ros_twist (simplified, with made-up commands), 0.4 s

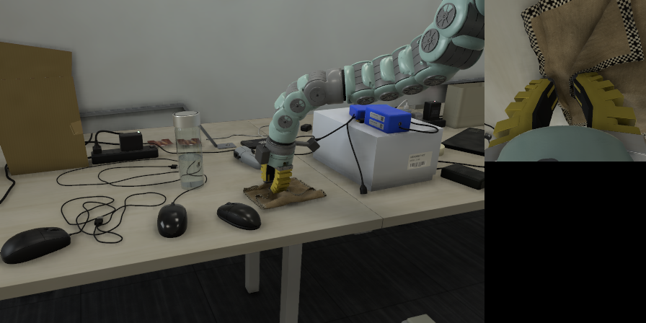R 579 186 21, 24 -1 -97, -97 6 -24, 20. Camera -242 732 437, 82 -46 -35, -49 -87 0

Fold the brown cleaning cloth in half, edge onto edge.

twist: {linear: {x: -0.008, y: 0.001, z: 0.067}, angular: {x: 0.02, y: 0.04, z: -0.13}}
gripper: {position: 0.018}
